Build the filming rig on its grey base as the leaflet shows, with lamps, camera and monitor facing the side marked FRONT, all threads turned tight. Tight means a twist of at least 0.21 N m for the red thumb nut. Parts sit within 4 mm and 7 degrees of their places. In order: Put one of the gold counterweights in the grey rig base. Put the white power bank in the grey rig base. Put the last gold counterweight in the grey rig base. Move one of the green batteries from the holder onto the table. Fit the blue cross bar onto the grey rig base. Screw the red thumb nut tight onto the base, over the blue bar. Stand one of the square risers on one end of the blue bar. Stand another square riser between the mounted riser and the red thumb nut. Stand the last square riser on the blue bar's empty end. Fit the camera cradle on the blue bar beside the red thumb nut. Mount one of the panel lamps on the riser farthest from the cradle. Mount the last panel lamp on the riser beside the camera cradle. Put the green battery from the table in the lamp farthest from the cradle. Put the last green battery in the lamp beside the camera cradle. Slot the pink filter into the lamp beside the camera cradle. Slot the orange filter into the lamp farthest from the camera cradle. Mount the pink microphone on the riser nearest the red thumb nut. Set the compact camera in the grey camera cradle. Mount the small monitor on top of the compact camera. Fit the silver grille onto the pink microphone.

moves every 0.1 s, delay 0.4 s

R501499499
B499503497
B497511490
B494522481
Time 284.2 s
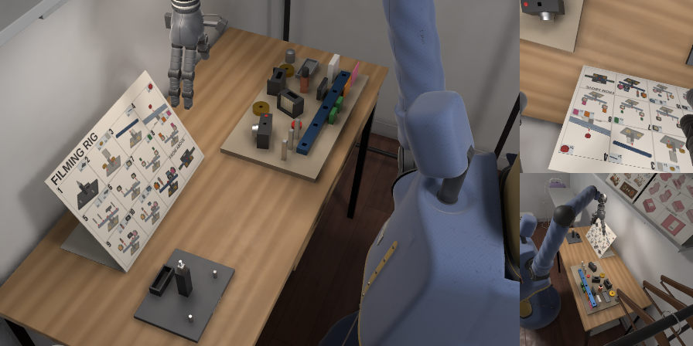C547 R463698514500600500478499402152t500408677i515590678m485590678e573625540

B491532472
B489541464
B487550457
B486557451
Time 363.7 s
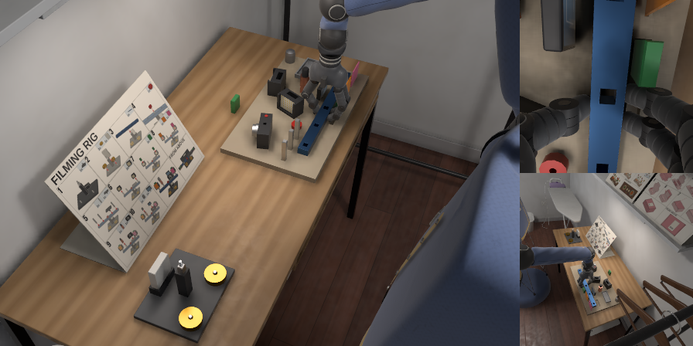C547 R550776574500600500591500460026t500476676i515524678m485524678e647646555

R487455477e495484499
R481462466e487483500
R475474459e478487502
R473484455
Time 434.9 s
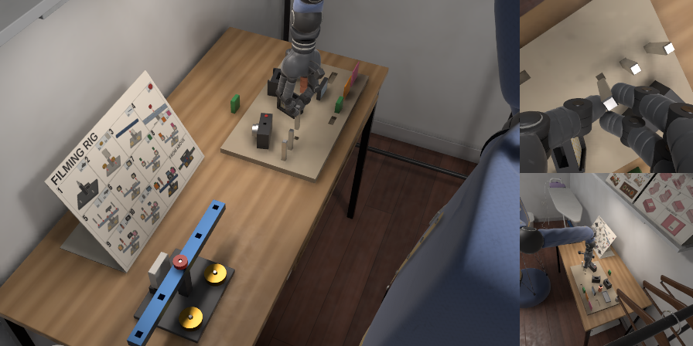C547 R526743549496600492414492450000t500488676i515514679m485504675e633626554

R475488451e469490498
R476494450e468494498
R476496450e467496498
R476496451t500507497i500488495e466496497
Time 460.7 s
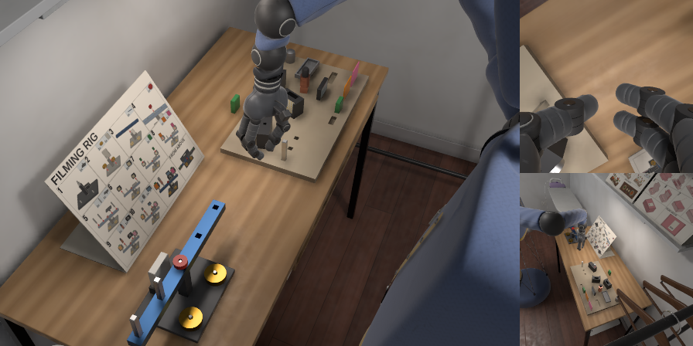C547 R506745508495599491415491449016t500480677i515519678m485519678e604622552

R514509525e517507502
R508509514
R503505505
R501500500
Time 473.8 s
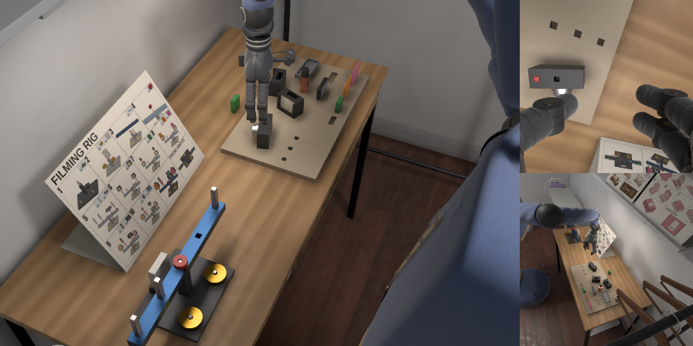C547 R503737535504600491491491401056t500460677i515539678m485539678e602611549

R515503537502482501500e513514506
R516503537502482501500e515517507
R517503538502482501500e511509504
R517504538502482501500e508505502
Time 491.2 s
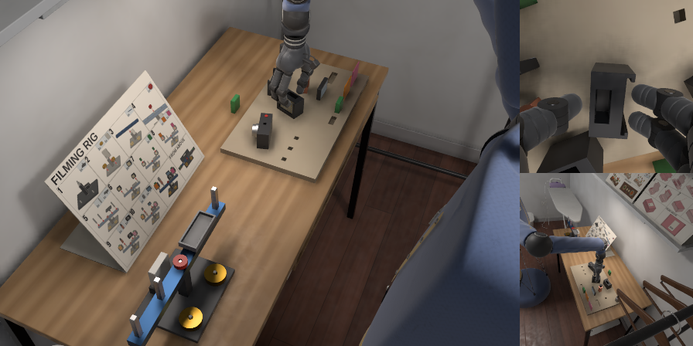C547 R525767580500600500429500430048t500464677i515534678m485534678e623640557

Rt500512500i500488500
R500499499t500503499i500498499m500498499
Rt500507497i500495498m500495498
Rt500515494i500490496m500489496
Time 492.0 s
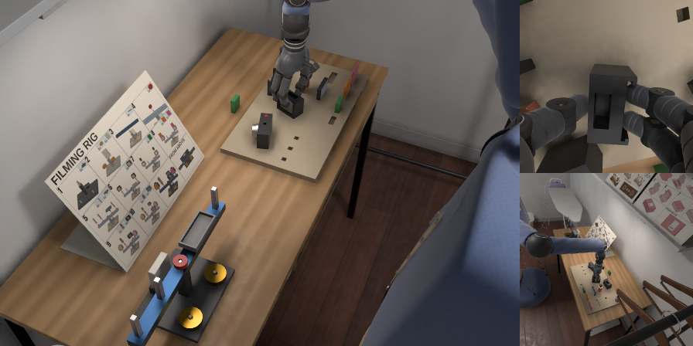C547 R525768580500600500429500430029t500474676i515526677m485526678e623640557

hold
R500490498
R499481497e501492499
R495469491e500485498
R490460482500498500500
R483462471500496500500
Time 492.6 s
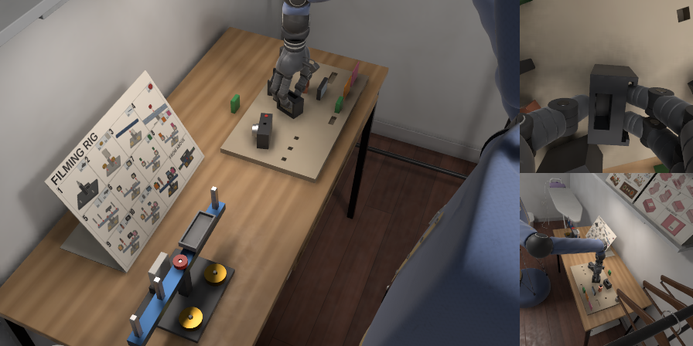C547 R525768580500600500429500430028t500475676i515526677m485525677e624640557

R477471461500494499500
R474482456500492499500e476490498
R472487454499491500500e472490497
R473490453499489500500
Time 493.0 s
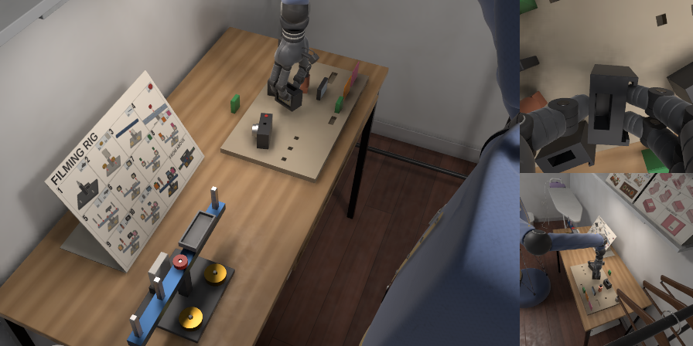C547 R522754575499600500430500428028t500475676i515526677m485525677e623633556

R473490453500486500500
R473491453500485500500e467494495
R472490452499484500500e467492494
R472490452499484500500e466493493
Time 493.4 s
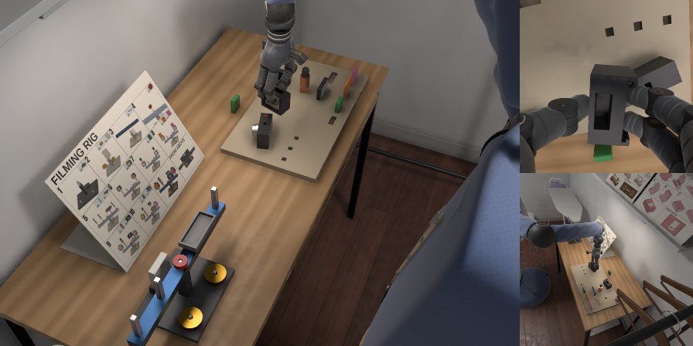C547 R508746554500600500442500419028t500475676i515526677m485525677e612628555

R473491453499484500500e466494492
R473491453500484500500e464493490
R473491453500484500500e463494489
R472491453499484500500e463495488
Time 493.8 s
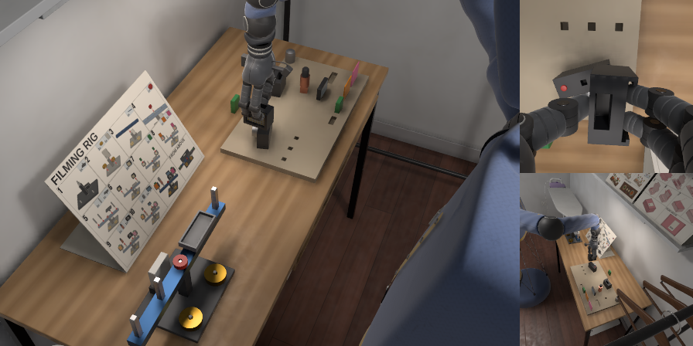C547 R496743533500600500463500407028t500475676i515526677m485525677e597624552

R472491453499485500500e463494486
R473491453500485500500e462494484
R473491453500484500500e462494483
R472491453499484500500e462494481
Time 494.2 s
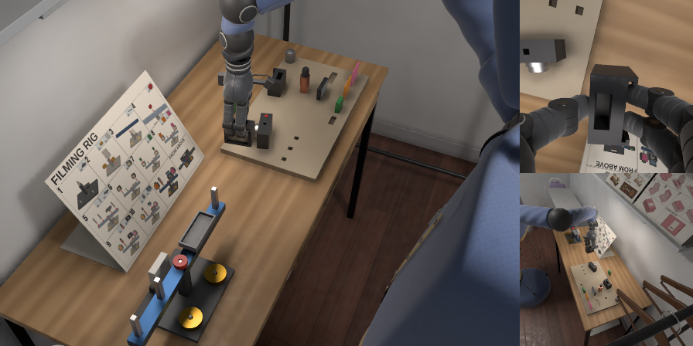C547 R485740515500600501484501401028t500475676i515526677m485525677e581620546

R472491453499484501500e463494479
R472491452500484501500
R473491453500484500500
R473491453500484500500
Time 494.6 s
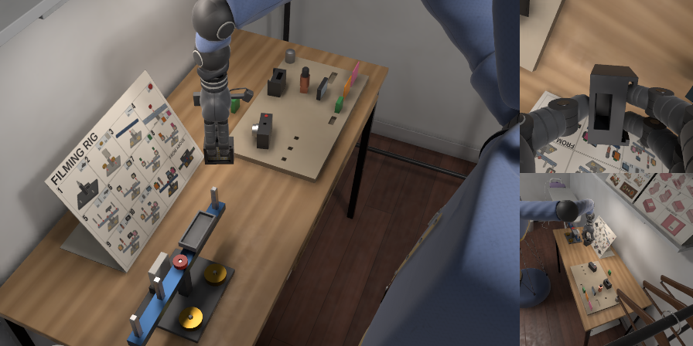C547 R473737495501600500508500400028t500475676i515526677m485525677e563616538

R473491453500484500500e464494472
R472491453500484501500e464493469
R472491453500485501500e466494469
R474491452500485500500e467495468
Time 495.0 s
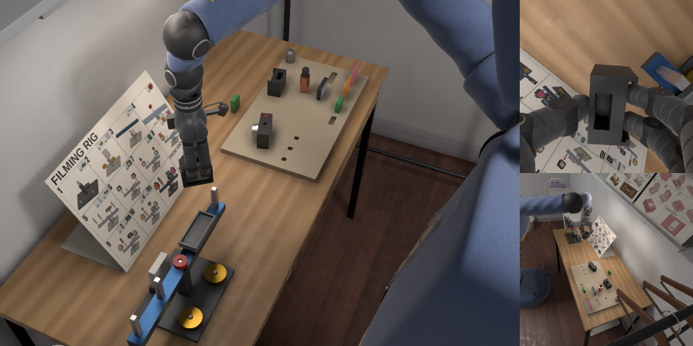C547 R460734474500600500533500405028t500475676i515526677m485525677e546613527

R475491452500484500500e468495466
R477491451500484501500e471495466
R481491448500484501500e473495465
R485491447500484500500e474496465
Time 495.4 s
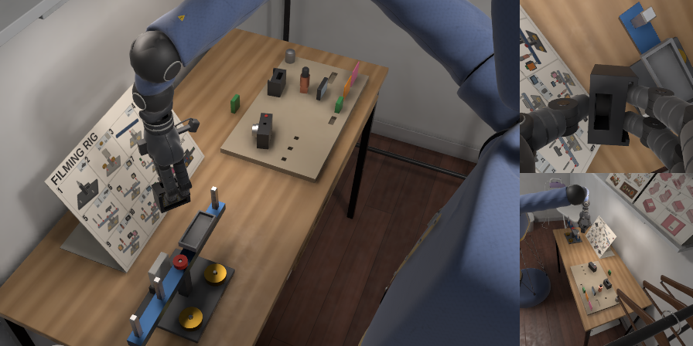C547 R448730454500600501554500416028t500475676i515526677m485525677e530609512

R489492446500484500500e476495465
R493492446499485500500e479495466
R497492445499486500500e481495466
R500491445500488501500
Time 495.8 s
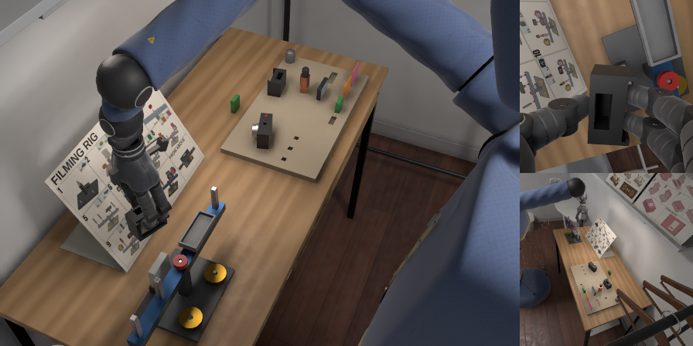C547 R438726429500600501575500434028t500475676i515526677m485525677e517606495

R501491445500490501500
R501492446500492500500
R501493446500493500500
R501495447499495500500
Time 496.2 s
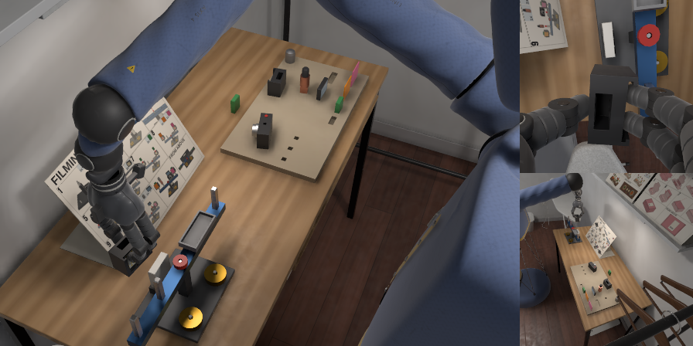C547 R436724408500600500587500450028t500475676i515526677m485525677e508603479

R502497452499497500500
R501501466e491502475
R501503479
R502502491
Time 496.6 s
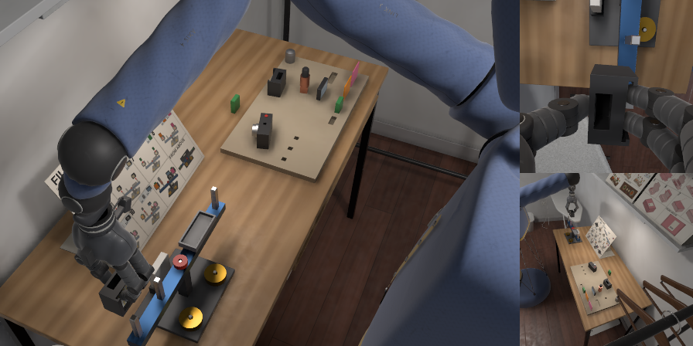C547 R436721384500600501592500461028t500475676i515526677m485525677e501602463

hold
hold
R501498500
hold
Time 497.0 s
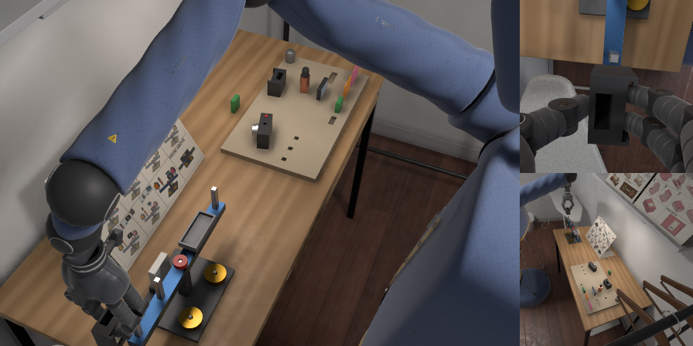C547 R436722371500600500593500463028t500475676i515526677m485525677e498603455

hold
R501499500
R502499501
hold
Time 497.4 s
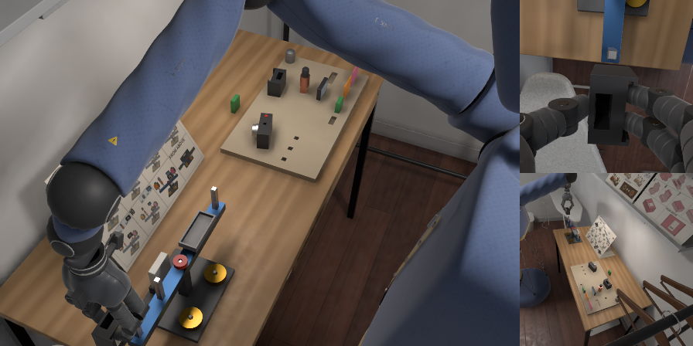C547 R436722371500600500593500462028t500475676i515526677m485525677e498603455

hold
hold
R502499502
R504499506
R506499512
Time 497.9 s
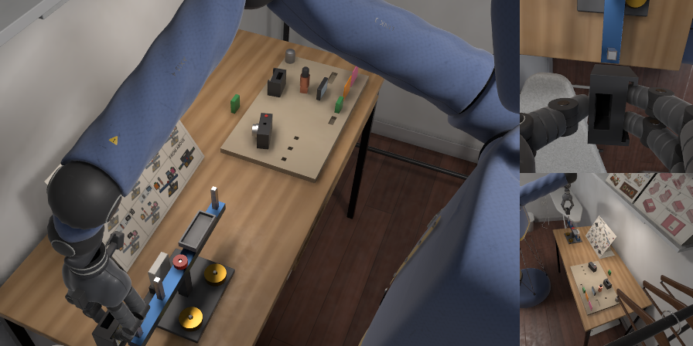C547 R436722371500600500593500462028t500475676i515526677m485525677e498603455

R508499517500501500500
R509499519499502499500
R509499518
R506501512
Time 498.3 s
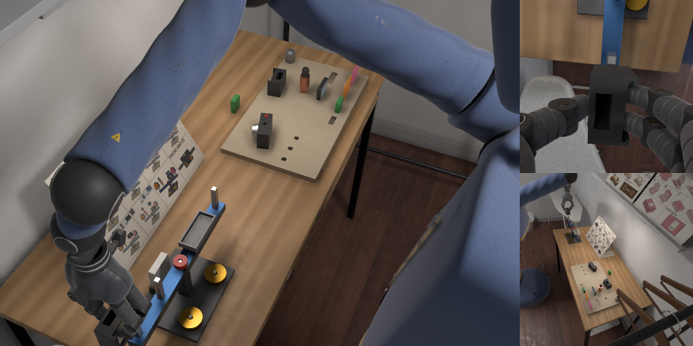C547 R438722375500600500593500462028t500475676i515526677m485525677e499603458

R503502505
R502502500
R501500499
hold
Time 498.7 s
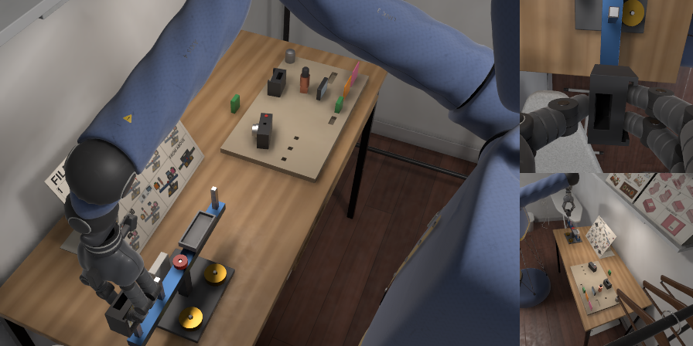C547 R441723382501600499592499461028t500475676i515526677m485525677e502603466

hold
hold
R500500500
R500501500
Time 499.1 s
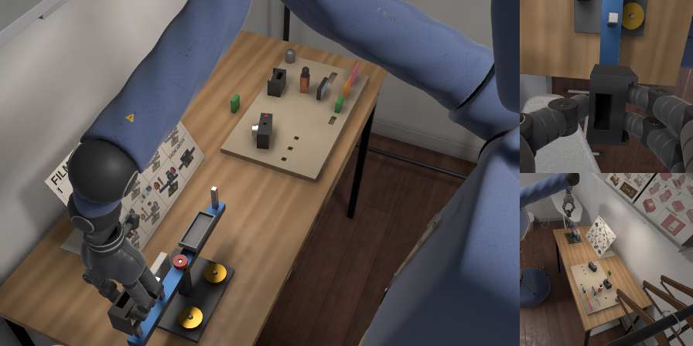C547 R441723382501600499592499461028t500475676i515526677m485525677e502603466

R501503499
R501504499
R501504499
R500504498
R500505498501499500500
R501504498
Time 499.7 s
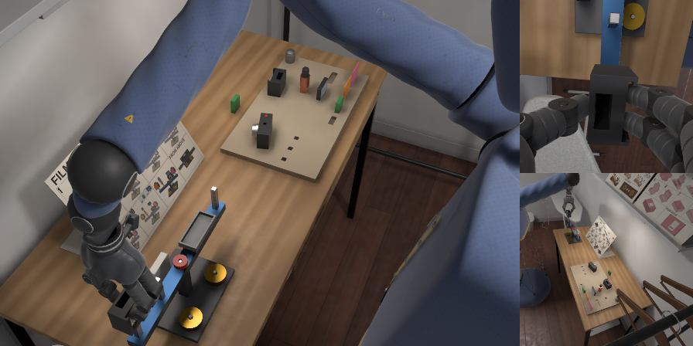C547 R441725382501600499592499461028t500475676i515526677m485525677e502605467

R501504498501499500500
R501504499
R501504499
R501502499
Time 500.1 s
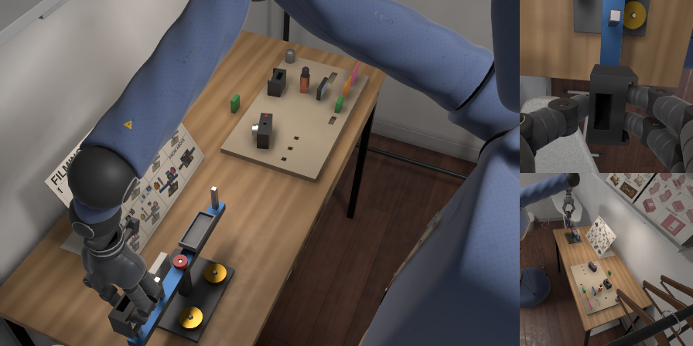C547 R440728382501600500592499462028t500475676i515526677m485525677e501606465

Rt500517494i500485495m500486496
R501499499
hold
hold
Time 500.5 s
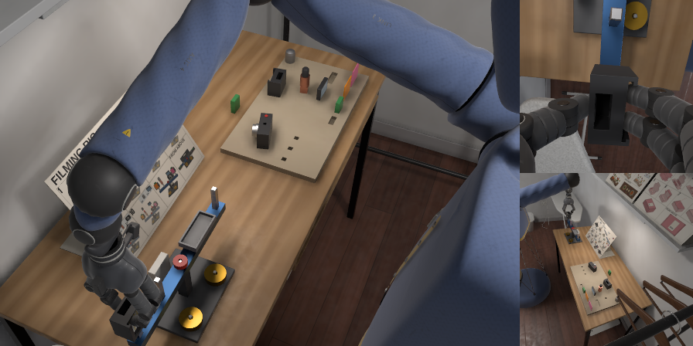C547 R440730382501600500593499462028t500475676i515526677m485525677e500607465

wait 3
Rt500511496i500490497m500490497
Rt500503499i500498499m500498499
Rt500499500i500501500m500501500
Rt500498500i500502500m500503500
Rt500497500i500503500m500503500
Rt500496500i500504500m500504500
hold
Rt500497500
Rt500498500m500502500
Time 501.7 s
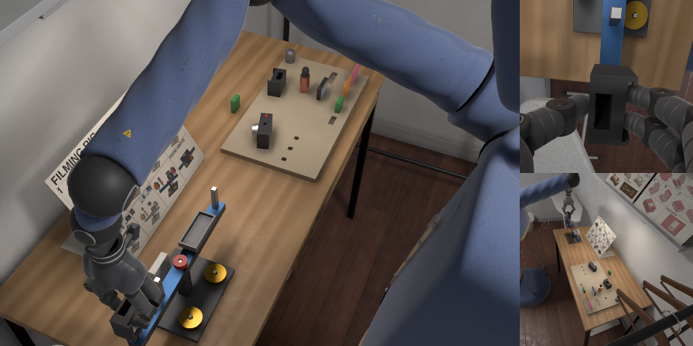C547 R441730381501600500593499462035t500471676i515528678m485528678e500607465

Ri500501500m500501500
Rt500499500
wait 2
R501492499
R501483501t500497500i500502500m500502500
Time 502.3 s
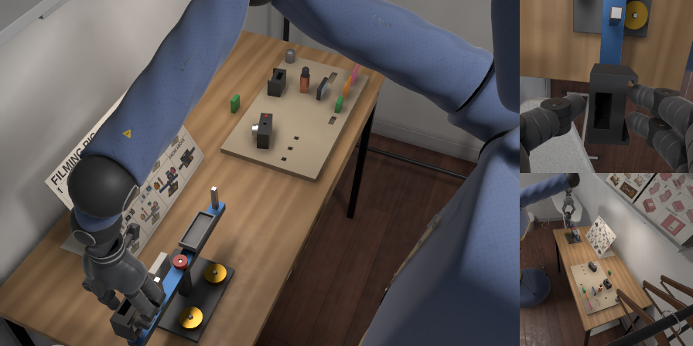C547 R441730381501600500593499462042t500467676i515532678m485532678e500607465

R504473509
R508468520501501500500m500502500
R513476534500504500500
R516490545500507500500
R517501551500510500500e525491538
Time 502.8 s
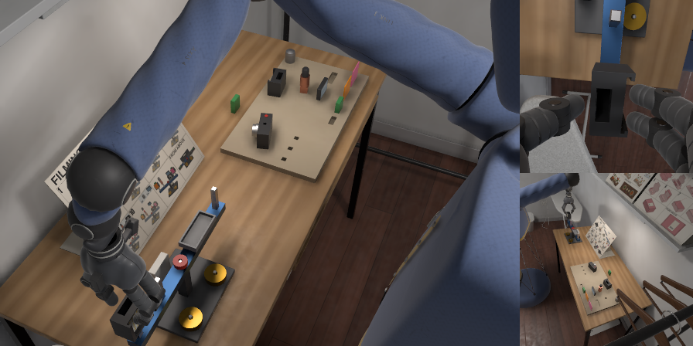C547 R441721384501600501592499462046t500465676i515533678m485533678e502603466

R518505550500513499500e527485533
R518506546500515499500e525494534
R517506545500517500500e523505537
R515506542500518500500
